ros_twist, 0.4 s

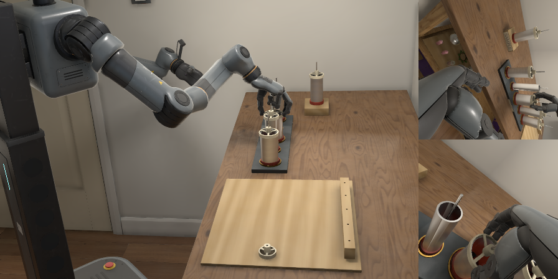R 644 -314 117, 3 0 -100, 67 -74 2, 58, tips 17 8 124, 27 81 125, 6 82 124, -13 42 57. L 632 95 137, -33 -94 3, -68 26 68, 96, tips 17 13 122, 29 -106 123, 6 -107 125, -18 -107 121. Base. Camera -513 -1656 821, 50 76 -41, 81 -58 -8

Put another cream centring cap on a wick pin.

right_twist: {linear: {x: 0.000, y: 0.000, z: -0.006}, angular: {x: 0.00, y: 0.00, z: 0.00}}
right_gripper: {position: 0.043}
right_thumb: {thumb_x: 0.000, thumb_y: -0.006, thumb_z: 0.000}
right_index: {index_x: 0.000, index_y: 0.005, index_z: 0.000}
right_middle: {middle_x: 0.000, middle_y: 0.004, middle_z: 0.002}
right_ring: {ring_x: 0.000, ring_y: 0.003, ring_z: -0.003}
left_twist: {linear: {x: 0.000, y: 0.000, z: 0.000}, angular: {x: 0.00, y: 0.00, z: 0.00}}
left_gripper: {position: 0.096}
left_thumb: {thumb_x: 0.000, thumb_y: 0.000, thumb_z: 0.000}
left_index: {index_x: 0.000, index_y: 0.000, index_z: 0.000}
left_middle: {middle_x: 0.000, middle_y: 0.000, middle_z: 0.000}
left_ring: {ring_x: 0.000, ring_y: 0.000, ring_z: 0.000}
cmd_vel: {linear: {x: 0.000, y: 0.000}, angular: {z: 0.000}}
